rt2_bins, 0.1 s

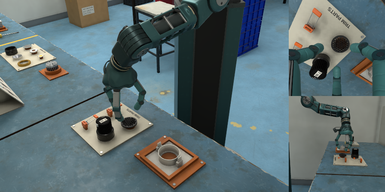R 210 -325 77, -1 1 -100, 69 72 0, 62, tips 0 -39 153, 34 20 153, -34 20 153. Base. Camera 889 -272 555, -84 1 -54, 5 100 -5

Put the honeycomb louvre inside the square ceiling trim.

0 127 131 117 127 126 136 149 128 128 128 128 128 128 128 128 128 128 128 128
